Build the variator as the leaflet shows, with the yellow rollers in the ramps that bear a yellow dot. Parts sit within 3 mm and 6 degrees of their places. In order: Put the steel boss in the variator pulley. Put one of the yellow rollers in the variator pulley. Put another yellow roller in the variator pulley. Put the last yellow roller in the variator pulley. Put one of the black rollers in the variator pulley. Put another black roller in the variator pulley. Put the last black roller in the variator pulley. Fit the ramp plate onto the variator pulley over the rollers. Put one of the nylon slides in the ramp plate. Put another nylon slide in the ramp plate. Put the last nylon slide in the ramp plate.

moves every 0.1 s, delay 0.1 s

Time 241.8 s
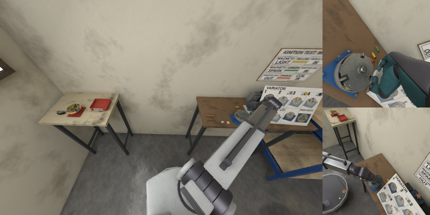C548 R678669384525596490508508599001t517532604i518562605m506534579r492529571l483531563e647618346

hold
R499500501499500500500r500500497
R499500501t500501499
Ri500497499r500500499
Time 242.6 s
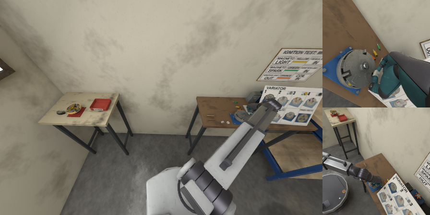C548 R678670383525596489508509599001t518532604i518562605m506533578r492529571l482531563e647618346

Rr500500501
Rt500502499i501497498
Ri501496498m500500499r500500498l501500500
Rm500499498l501500499
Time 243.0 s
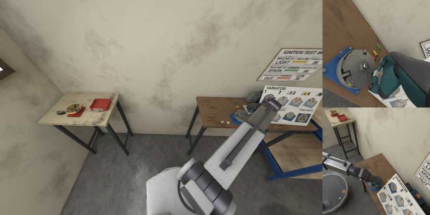C548 R678670383525596489508509599001t518531604i518562605m506534579r492530572l482531564e647618346

R499501501m500499497r500500497l501500498
R499503501500501500500r500500497
R499504501t500501499i500497498m500500499
Rm500500501r499500499l501500501
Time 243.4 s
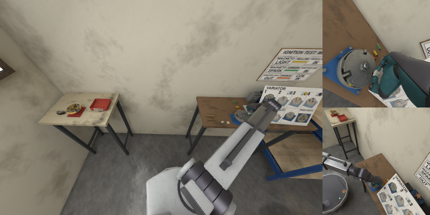C548 R678670383525596489508509599000t518532604i519562605m507533577r492530570l483531562e647619346

R500501500r499500500
Rm500501502r499500501l500501502
R500501500i501496498m500500501r500500499
Rt500502499m500500499l501500500
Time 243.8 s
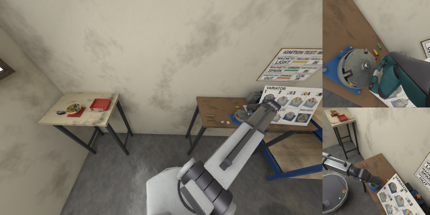C548 R678671383525596489508509599001t518532604i518562604m507533578r492530570l483531563e647619346

R501501501r500500497
Rm500500498l501500499
R500501501501500500500
R499501501502500501500
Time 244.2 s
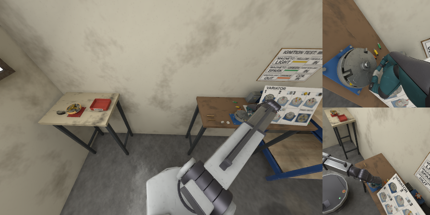C548 R679672383525596489508509599000t518532604i519562604m507533577r492530569l483531562e647620346

R499500502502500501500
R499500502502500501500
R499500502502500502500
R499501501502500503500
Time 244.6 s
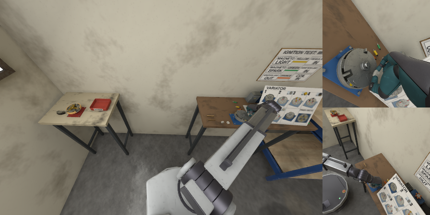C548 R678672383524597493508506599000t518532604i519562604m507533576r492530569l482531561e648620345

R499501501501500503500t499501499i500497499m500500501l501500501
hold
R499500501r499500500l501500502
hold
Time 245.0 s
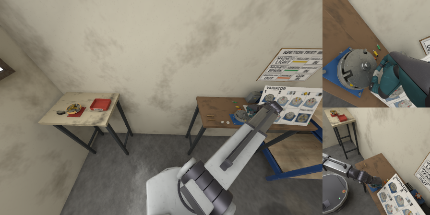C548 R678672383520598494508505600001t517532604i518562605m507533577r492530569l483531562e649621344

hold
Rt500501499r500500499
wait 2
R499500502
Ri501496498
Rl501500500
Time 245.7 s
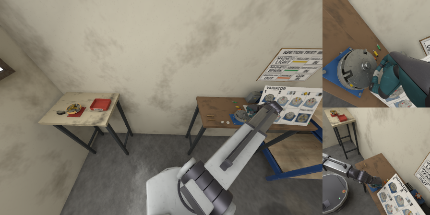C548 R678672383520598494508505600001t517532604i518562605m507533577r492530570l482531563e649621344

hold
R499500501i500498499
Rt500501500i500499500r500500499
Rt500499500i500501500r500500501l500500501
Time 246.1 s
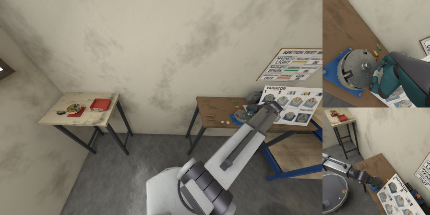C548 R678672383520598494508505600001t517532605i518562605m507533577r492530570l482531562e649621344

Rr500500501
Rt500498500i500501500r499500500
Ri500501500r500500499
Rt500496501i499504501
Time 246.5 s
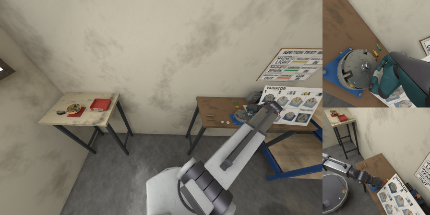C548 R678672383520598494508505600003t517530605i519563605m507533577r492530570l482530563e649621344

Rt500493501i499508501m500501503r500500502l500501502
Rt500495500i498509501m500501505r500501503l501500504
Rt500499498i499508500m500501506r500500504l501500504
Rt500501499i499505500m500501505r500501503l501500504
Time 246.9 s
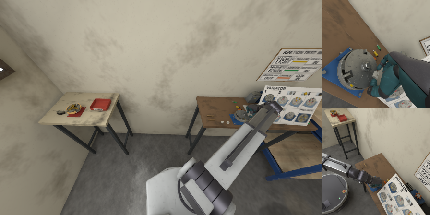C548 R678672383520598494508505600013t517524605i517572605m507534581r492530574l482531566e649621344

Rt500501499r499501503
Ri499500500m500502504r499501503l500501502
Ri500499500l500501502
Ri500498500
R498498501i500498500l500501502
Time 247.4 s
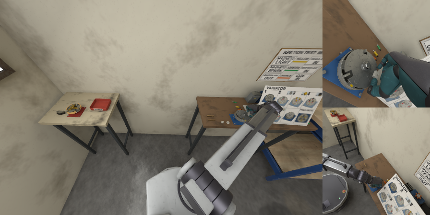C548 R678672383520598494508505600014t517525604i517573605m507536587r491531578l482531569e649621344

R493489500500499500500i500497500
R485481498501497500500
R468482493501494500500
R453491489501491500500i500499500
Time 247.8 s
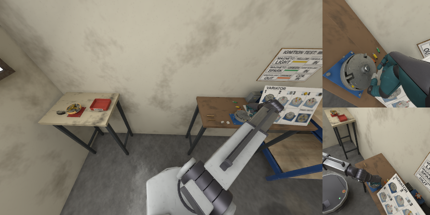C548 R671666382521598496503503600013t517525604i517570605m507536587r491531578l482532570e643616341

R446505488501490501500
R447517488501489501500
R451526489501489501500
R457530491501490501500
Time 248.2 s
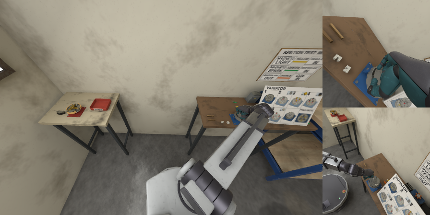C548 R649672376521598501488501599012t517525604i517570605m507536587r491531578l482532570e626621333

R469528493501492501500
R481522496501494501500
R491512499
hold
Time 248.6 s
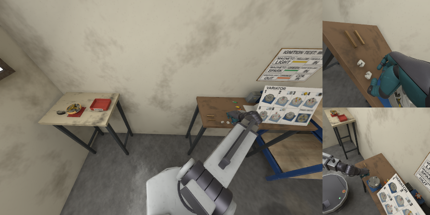C548 R640681374520598505479500598012t517525604i517570605m507536587r491531578l482532570e620629330

hold
R500500501
hold
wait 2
R500509500
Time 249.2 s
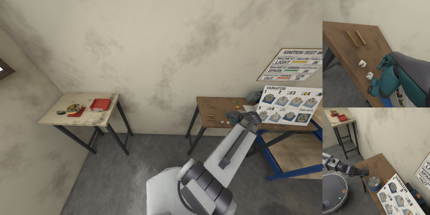C548 R640681374520598504479500598012t517525604i517570605m507536587r491531578l482532570e620629330

R500517500
R499517500
R499511501
R500505501
